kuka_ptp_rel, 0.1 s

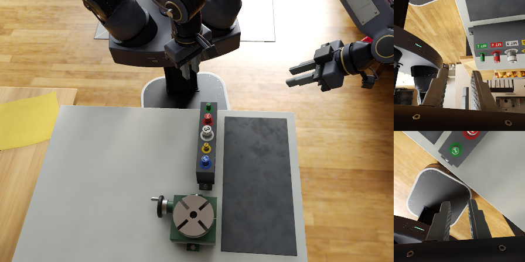R joints -41 33 0 88 -16 73 13, 403 36 198, 0 0 -100, 57 -82 0, 22. L joints 17 36 -4 61 19 108 47, 474 287 216, -31 -68 -67, 89 -45 5, 30. Torso joints 505. Camera 957 19 874, -48 2 -88, 12 99 -5

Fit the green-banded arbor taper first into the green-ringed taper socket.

R: PTP_REL {A1 -0.21, A2 -1.39, A3 0.09, A4 0.96, A5 0.08, A6 0.49, A7 0.15}
